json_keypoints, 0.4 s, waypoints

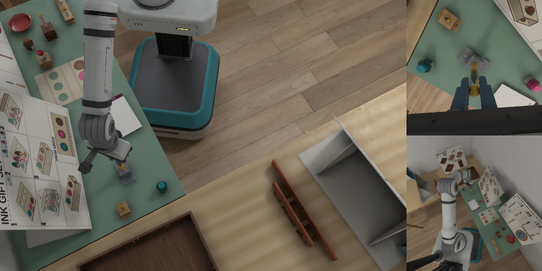R 679 1 140, 0 0 -100, -26 -97 0, 15. Base. Camera 1018 297 1206, -38 -5 -92, -13 99 0
{"arm": {"points": [679.1, 0.9, 259.8, 683.7, 18.2, 139.8, 674.6, -16.0, 139.8]}, "base": [0.0, 0.0, 0.000]}

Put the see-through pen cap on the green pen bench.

{"arm": {"points": [666.1, 3.8, 325.0, 673.7, 10.2, 205.0, 658.2, -2.4, 205.0]}, "base": [0.1, 0.0, 0.000]}
